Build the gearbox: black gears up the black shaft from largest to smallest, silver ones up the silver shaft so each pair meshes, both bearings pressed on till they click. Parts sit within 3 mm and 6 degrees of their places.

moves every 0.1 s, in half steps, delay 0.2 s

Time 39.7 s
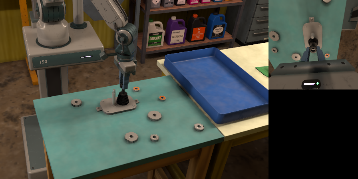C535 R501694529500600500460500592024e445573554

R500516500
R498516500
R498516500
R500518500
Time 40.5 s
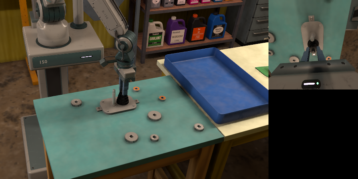C535 R502702529500600500460500592024e448577551

R498500500500500500523
hold
hold
hold
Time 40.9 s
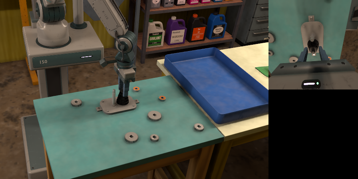C535 R501702529500600500460500592047e448577551

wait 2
R500480500
R502456498
R508434486
R518428470
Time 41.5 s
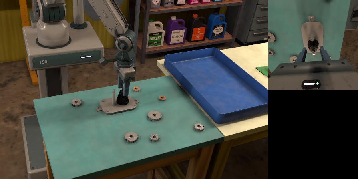C535 R501699528500600499460500592047e448576551

R533454445
R547488425
R553516413e527562442
R553528413e533572441
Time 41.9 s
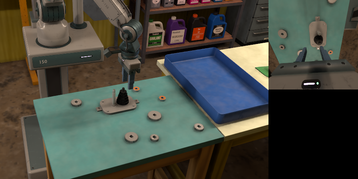C535 R507687520500600499460500592047e444574553

R551538417e539576447
R551544419e545580453
R549548419e545586459
R549550421500500498500
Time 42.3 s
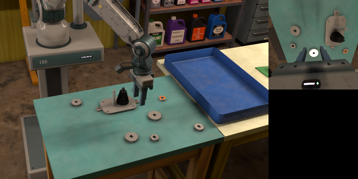C535 R518694502499600500460500591047e452589541

R547552425
R543550431
R533542447
R523530464
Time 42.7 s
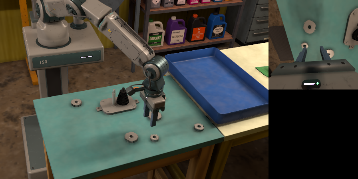C535 R528704485500600501460499591047e461609532

R512514480
hold
R500500500
hold
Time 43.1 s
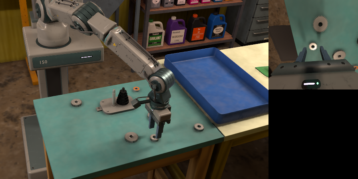C535 R533710479500600500460500591047e468623531

R500502500
R502516500
R502530500
R502536500
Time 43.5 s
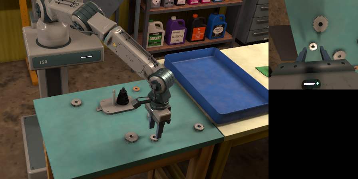C535 R533710479500600500459500591047e468623531

R500530500
R500518500
hold
hold
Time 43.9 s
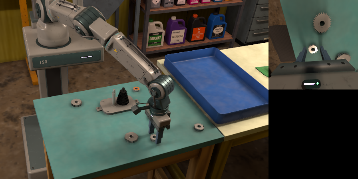C535 R533717479500600500459500591047e469627530

R498498500500500500460
R498500500500500500460
R500500500500500500468
R500500500
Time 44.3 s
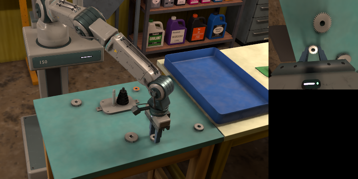C535 R533717479500600500459500591030e469627530

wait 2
R498480500
R496460504
R484440520500502500500
R467432537
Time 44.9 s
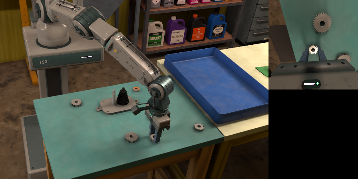C535 R533717479500600500459500591030e469626530

R455434551500502500500
R445444561
R441456569502504500500
R439464571
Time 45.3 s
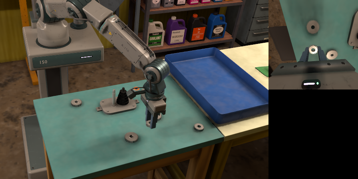C535 R527703485500600499461501592030e461609532

R437474573500502502500
R435480575500502502500
R433484575502504500500
R433488575502504500500
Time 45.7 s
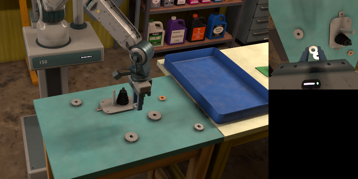C535 R514695500500600499463501593030e451589540

R437496571
R443500567500502502500
R453502553
R465502535
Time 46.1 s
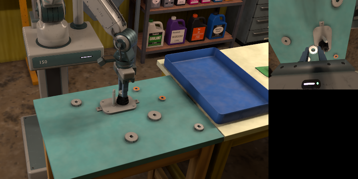C535 R499693516500600500465501594030e442576549

R484502518
R496500506
hold
hold
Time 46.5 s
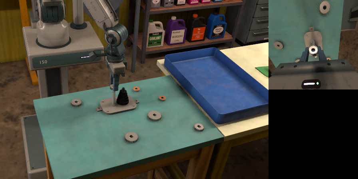C535 R492693525500600499466500594030e439571554

R500504498
R502510500e498506488
R502514500e500508486
R500518500e504508490
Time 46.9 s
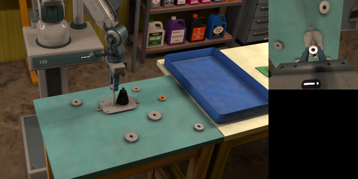C535 R492694525500600500466500594030e439571554

R500520500e508510492
R500520500e508510490
R500526500e510512488
R498536500e516518484
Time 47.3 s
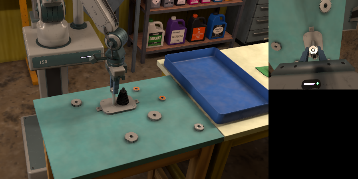C535 R492698525499600500465500594030e440574552

R500552500
R500558500
R500552500
R500538500
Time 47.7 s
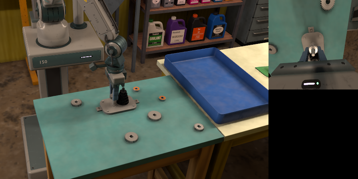C535 R492705525500600500466500594030e444577548

R500518500
hold
R500502500
hold
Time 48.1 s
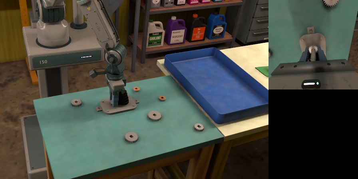C535 R492713525499600500466500594030e448582545

R500502500500500498523
hold
hold
hold
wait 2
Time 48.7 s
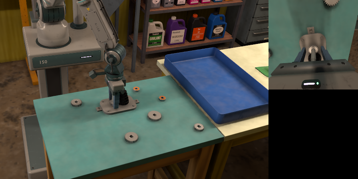C535 R492714525500600500466500594053e447582545

R500478500
R500452500
R498424500
R502410498500502500500
R524410492502506498500
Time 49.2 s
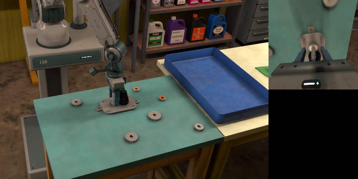C535 R492711525500600500465500594053e445579547

R550424485502512494500
R578454475502514492500
R597484470500516490500
R605506466500516490500
